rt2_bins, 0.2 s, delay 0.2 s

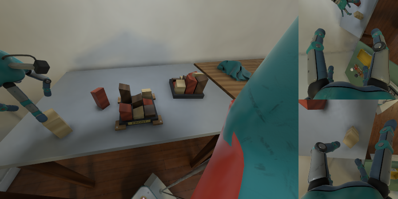R 503 24 170, 18 1 -98, -9 100 0, 55, tips 0 -34 123, 93 0 112, 0 34 123, -93 0 112. L 264 404 393, 65 -55 -52, -75 -55 -36, 126, tips 0 73 123, 73 0 123, 0 -73 123, -73 0 123. Base. Head -46 43. Camera 134 -59 355, 51 -53 -68, -72 -70 0

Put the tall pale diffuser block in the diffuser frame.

0 128 129 119 128 128 128 142 128 128 128 128 128 128 128 128 128 128 128 128 128 128 128 128 128 128 0 128 128 128 128 128 128 128 128 128 128 128 128 128 128 128 128 128
